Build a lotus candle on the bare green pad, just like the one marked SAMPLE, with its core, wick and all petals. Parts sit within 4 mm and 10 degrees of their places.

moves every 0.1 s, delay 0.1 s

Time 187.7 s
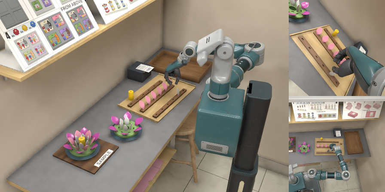C534 R540753657512599495405513530015t515531624i523562625m506562625r490540566l479539559e633692622

R513501517500519500500
R512504515500517500500
R508517509500511500500
R505528504500506499500
R502522500
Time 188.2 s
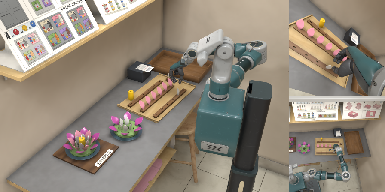C534 R546758664511599491417514554015t515531624i523562625m506562625r490540566l479539559e634689621

R501508499
hold
hold
R500503499
R500507499
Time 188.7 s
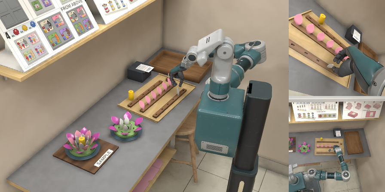C534 R547762664512599491418515555015t515531624i523562625m506562625r490540566l479539559e633689621

R500511498
R500513498
R501513497
R501512498
R501509498
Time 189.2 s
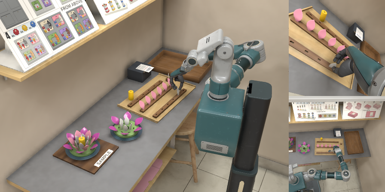C534 R547768664512599491418515555015t515531624i523562625m506562625r490540566l479539559e633689622

R501507498e500505501
hold
hold
hold
Rt500504500i500495500m500495500
hold
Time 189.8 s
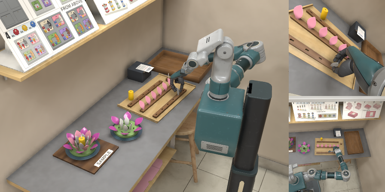C534 R548770664512599491418515555015t515531624i523562625m506562625r490540566l479539559e633690622

Rt500504500i500495500
Rt500504500i500494500m500495500
Ri500495500m500495500
Rt500504500i500494500m500495500
Rt500504500m500496500
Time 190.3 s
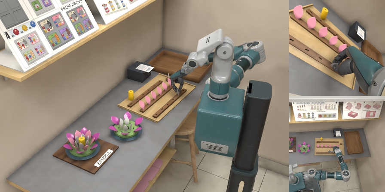C534 R548770664512599491418515555001t515537624i523553626m506554625r490540566l479539559e633690622

Rt500503499i500497499m500499499
Rt501511496i498494497m500496497r500500498l500501499
Rt502518492i497491495m500492495r500500497l501500497
R499498499t502520491i497490495m499491495l501501497
R499496499t502519492i498489495r500500497
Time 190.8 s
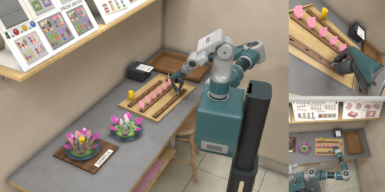C534 R548770664512599491418515555000t515540624i523552625m507552625r490540564l479539557e633690622

R500493499r500500497l501501498
R500489499l500500498
R500486499r500500497l500500498
R500484498
R500486499r500501497l500501498
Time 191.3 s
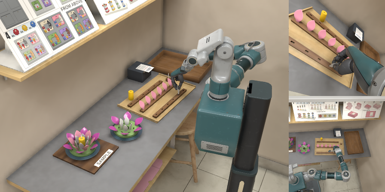C534 R548766664512599491418515555000t515540623i525551625m505552625r490540560l479540554e633690621

hold
hold
Ri496489496r499501498l500501499
hold
hold
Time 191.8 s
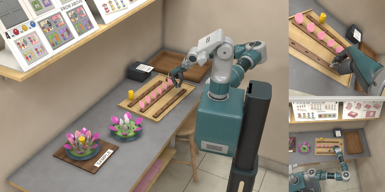C534 R548763664512599491418515555000t515540623i525551625m505551624r490541557l478541552e634689621

Ri496489495r500502499l500501499
R499500498
hold
hold
hold
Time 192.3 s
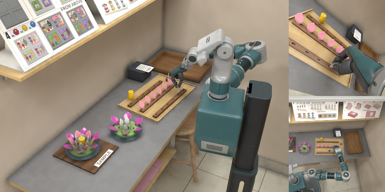C534 R547763664512599491418515555000t515540623i523551625m505551624r490543556l478542551e634689621

R498484497500498500500
R497471495500494500500
R494475492500489500500
R491489489499485499500
R489497488499482499500
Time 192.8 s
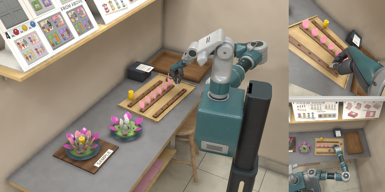C534 R546755662513599492412515546000t515540623i523551625m505552624r490543556l478542551e635689620

R489499487499480499500
R489500486499480499500
R489500486499480499500e491511509
R489500487499481499500e490510509
R489500487499481499500
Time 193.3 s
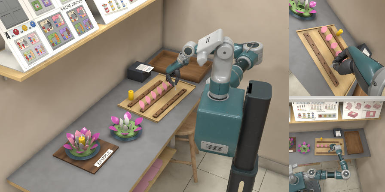C534 R540755656517599496402517513000t515540623i523551625m505552624r490543556l478542551e631692624

R489500486499481499500
R489499485499480499500
R490499486499480499500
R490500486499480498500
R489500486499481498500
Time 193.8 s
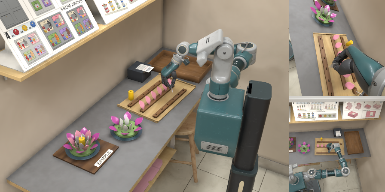C534 R535755649519598500404519478000t515540623i523551625m505552624r490543556l478542551e625695629

R489500486500481498500
R490499486500481499500
R490499486500480499500
R490500486500480499500
R490500485500480498500
